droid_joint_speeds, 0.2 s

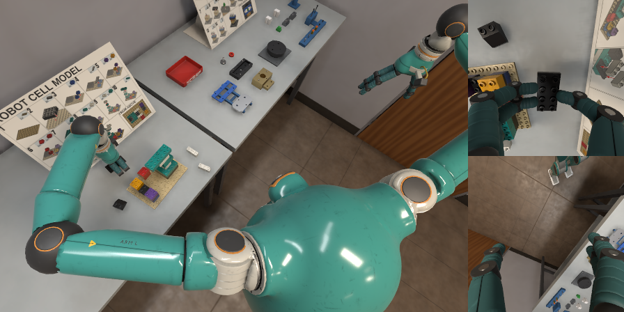R joints 104 102 -59 110 119 -112 -27, 333 -383 344, 1 0 -100, 40 92 0, 126, tips 0 -75 146, 12 74 147, -12 74 147. L joints 65 90 -62 90 -84 78 46, 447 482 66, 1 0 -100, 87 49 0, 25, tips 0 23 130, 12 -18 130, -12 -18 130. Torso joints 474. Base. Camera 26 295 875, 38 -24 -89, -32 -94 12

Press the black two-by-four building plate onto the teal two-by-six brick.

[0.00, 0.00, 0.00, 0.00, 0.00, 0.00, 0.00, 0.00, 0.000, 0.000, 0.000, 0.000, 0.000, 0.000, 0.000, 0.000, 0.000, 0.18, 0.25, 0.19, 0.54, 0.11, 0.32, -0.75, 0.92, 0.000, 0.000, 0.000, 0.000, 0.000, 0.000, 0.000, 0.000, 0.000, 0.000, 0.000, 0.000, 0.00]
